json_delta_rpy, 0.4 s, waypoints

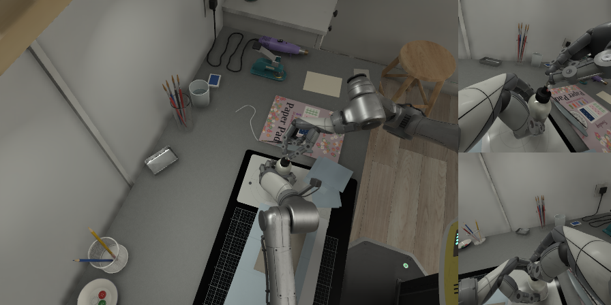R 552 -179 162, 25 66 -71, 93 -36 0, 0, tips 17 41 133, 18 61 133, 7 47 79, -11 44 70. L 557 -169 65, -12 -72 -68, -99 16 0, 43, tips 13 -19 134, 25 -78 135, 6 -78 135, -11 -72 131. Camera 556 290 964, 17 -45 -88, -94 -35 0

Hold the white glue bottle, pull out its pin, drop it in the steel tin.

{"right": {"position": {"x": 0.2, "y": 0.8, "z": 0.1}, "rotation": {"roll": 0.5, "pitch": 0.1, "yaw": 0.0}, "thumb": {"thumb_x": -1.0, "thumb_y": 1.0, "thumb_z": 0.3}, "index": {"index_x": -0.4, "index_y": -0.3, "index_z": 0.2}, "middle": {"middle_x": 0.1, "middle_y": 0.0, "middle_z": -5.0}, "ring": {"ring_x": 0.0, "ring_y": 0.5, "ring_z": -4.6}}, "left": {"position": {"x": -0.2, "y": -0.1, "z": 0.0}, "rotation": {"roll": 0.2, "pitch": 0.4, "yaw": 0.6}, "grip": 0.26, "thumb": {"thumb_x": 0.0, "thumb_y": -19.0, "thumb_z": -3.0}, "index": {"index_x": -1.0, "index_y": 10.0, "index_z": -2.0}, "middle": {"middle_x": 0.0, "middle_y": 8.0, "middle_z": -2.0}, "ring": {"ring_x": 0.1, "ring_y": 1.6, "ring_z": -0.7}}}
